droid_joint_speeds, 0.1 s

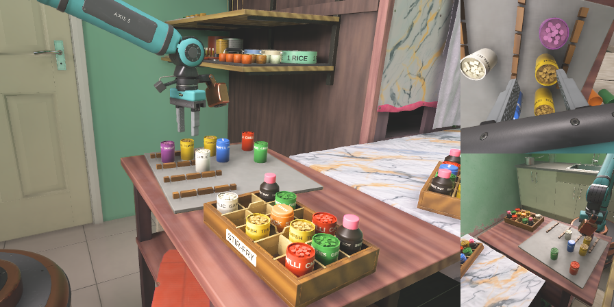R joints -3 4 109 0 66 -16, 671 31 107, 0 -1 -100, -33 95 -1, 54. Camera 332 -891 347, 44 84 -31, 89 -46 2

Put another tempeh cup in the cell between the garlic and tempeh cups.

[0.00, 0.01, 0.00, 0.00, -0.01, 0.00, 0.51]
